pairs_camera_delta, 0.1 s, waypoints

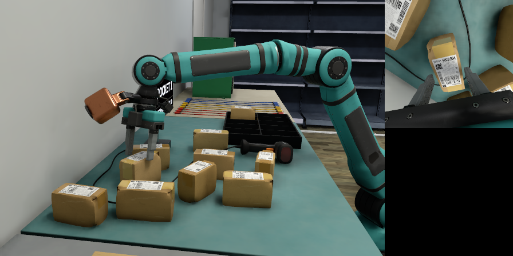R -145 69 914, -12 99 8, 86 15 -50, 63. Camera 1219, 2 -97 -26

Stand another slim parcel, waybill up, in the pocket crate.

position x=-1 y=+21 z=+5 rotation rx=-0.2 ry=+0.4 rz=+0.4 grip=-2
